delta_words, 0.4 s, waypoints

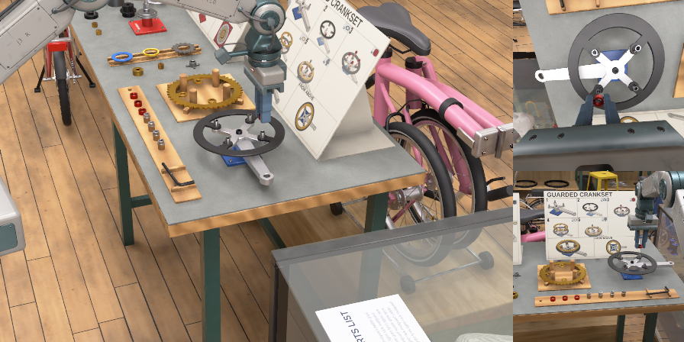R 25 869 1566, 1 100 0, -35 1 94, 18. Base. Camera 985, 1 54 84, 100 -1 0

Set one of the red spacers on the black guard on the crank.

R left 1 down 21 near 1 close 18
